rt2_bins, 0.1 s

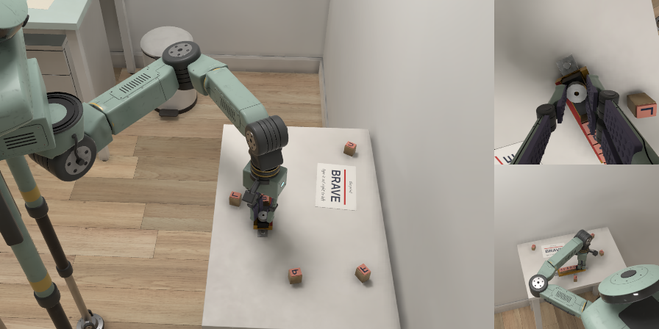R 626 -187 44, 0 0 -100, -67 74 0, 23. Base. Camera 312 -937 1052, 24 65 -72, 94 -34 0

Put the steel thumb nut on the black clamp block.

0 128 128 128 128 128 85 215 128 128 128
